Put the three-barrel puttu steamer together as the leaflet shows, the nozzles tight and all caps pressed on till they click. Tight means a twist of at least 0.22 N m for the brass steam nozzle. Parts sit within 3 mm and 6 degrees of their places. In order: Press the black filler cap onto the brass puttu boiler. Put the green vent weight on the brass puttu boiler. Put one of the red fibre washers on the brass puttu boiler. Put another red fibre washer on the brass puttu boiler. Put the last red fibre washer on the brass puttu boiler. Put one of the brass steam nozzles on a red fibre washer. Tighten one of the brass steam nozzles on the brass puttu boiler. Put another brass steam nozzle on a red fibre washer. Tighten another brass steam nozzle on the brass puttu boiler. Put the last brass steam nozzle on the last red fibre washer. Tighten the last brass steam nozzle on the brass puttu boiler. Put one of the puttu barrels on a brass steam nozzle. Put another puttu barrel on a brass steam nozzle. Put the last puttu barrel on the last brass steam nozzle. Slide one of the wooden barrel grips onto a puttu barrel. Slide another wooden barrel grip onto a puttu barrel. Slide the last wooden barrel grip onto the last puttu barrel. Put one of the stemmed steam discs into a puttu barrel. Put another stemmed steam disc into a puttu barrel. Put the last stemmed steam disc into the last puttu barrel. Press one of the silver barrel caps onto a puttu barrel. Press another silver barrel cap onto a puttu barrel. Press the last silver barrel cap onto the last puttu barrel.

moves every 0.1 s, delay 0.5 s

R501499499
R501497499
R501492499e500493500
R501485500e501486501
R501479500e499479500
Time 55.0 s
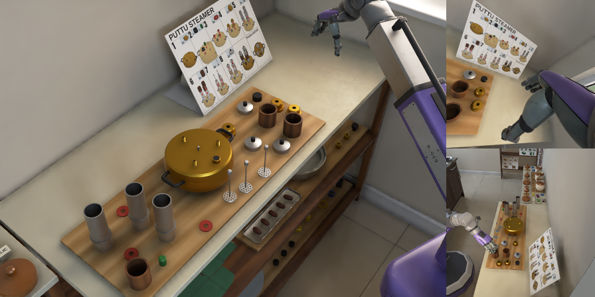C546 R576716573500600500452500588093t515490622i521603619m504605623r487605619l472601598e602677529

R501474500e499475500
R501470499e500472500
R501473499e499475500
R501476499e500477500
R501476500e500477500
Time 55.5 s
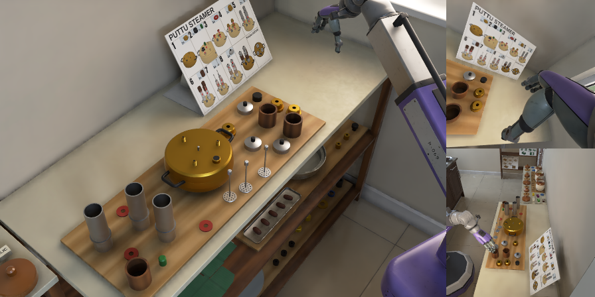C546 R576712573500600500452500588093t515490622i521603619m504605623r487605619l472601598e602674529

R501480500e500480500
R501480499e500481500
R501478499e500478499
R501475499e500476500
R501474500e501475501
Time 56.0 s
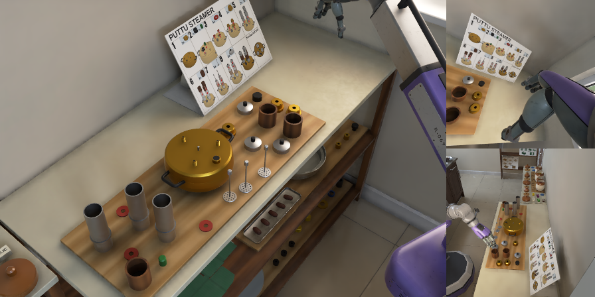C546 R576700572500600500452500588093t515490622i521603619m504605623r487605619l472601598e602662529

R501474500e501475501
R501475499e500476500
R501479499e500479499
R501485499e500485499
R501492500
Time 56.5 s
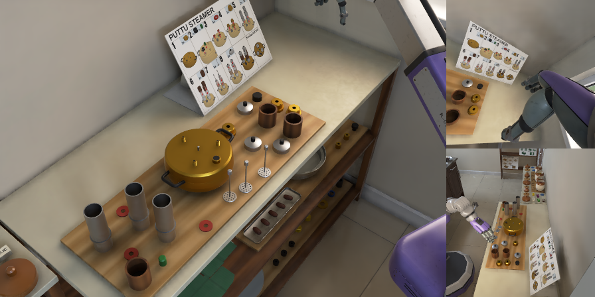C546 R576689572500600500452500588093t515490622i521603619m504605623r487605619l472601598e602651529

hold
hold
hold
hold
B499503500
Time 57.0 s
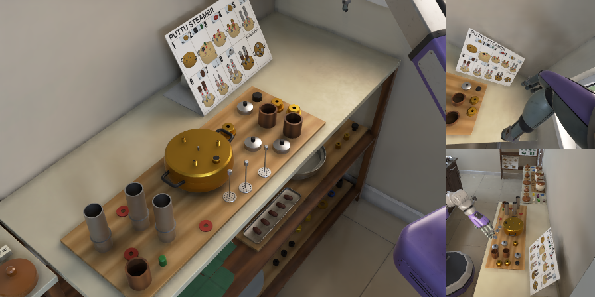C546 R576679572500600500452500588093t515490622i521603619m504605623r487605619l472601598e602640529

B496512500
B492524500
B488536500
B485546500
B484551500
B484550500
